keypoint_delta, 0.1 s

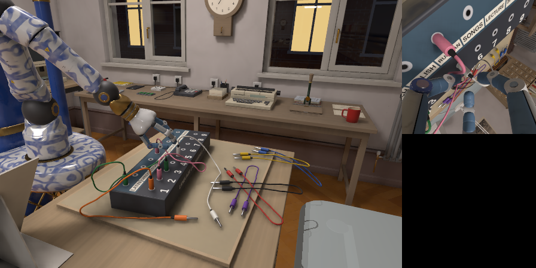R -103 348 829, 71 68 18, 66 -73 17, 30, tips 0 -22 146, 20 12 147, -20 12 147. Base. Camera 478, 0 36 93, 100 -1 0

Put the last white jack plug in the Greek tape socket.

R480481494503496502497503500t500500500i500500500m500500500 B500500500
